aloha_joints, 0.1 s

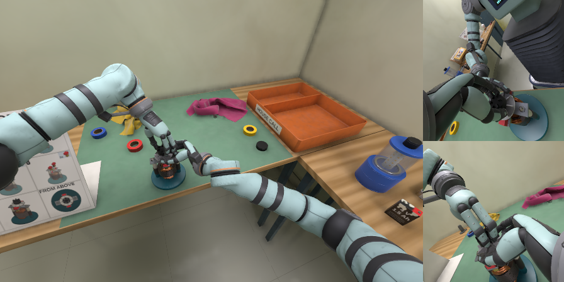R joints 50 27 -48 103 22 -38 127, 546 87 116, 10 96 -26, 99 -11 0, 27, tips 12 11 104, 13 65 106, 5 37 61. L joints 88 41 -63 64 157 -109 -47, 547 93 133, -2 -1 -100, 55 83 -2, 29, tips 13 -18 104, 20 -59 106, 6 -59 106. Torso joints 203. Base. Camera 175 -9 508, 72 -8 -69, -10 -100 2
[1.542, 0.722, -1.103, 1.109, 2.737, -1.903, -0.827, 0.35, 0.013, -0.018, 0.104, 0.020, -0.059, 0.106, 0.006, -0.059, 0.106, 0.879, 0.480, -0.831, 1.791, 0.379, -0.660, 2.218, 0.34, 0.012, 0.011, 0.104, 0.013, 0.065, 0.106, 0.005, 0.037, 0.061, 0.203, 0.000, 0.000, 0.000]

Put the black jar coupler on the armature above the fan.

[1.544, 0.721, -1.103, 1.105, 2.740, -1.906, -0.826, 0.48, 0.013, -0.012, 0.104, 0.020, -0.067, 0.106, 0.006, -0.066, 0.106, 0.880, 0.479, -0.831, 1.789, 0.379, -0.660, 2.218, 0.31, 0.012, 0.013, 0.104, 0.013, 0.066, 0.106, 0.005, 0.037, 0.060, 0.203, 0.000, 0.000, 0.000]
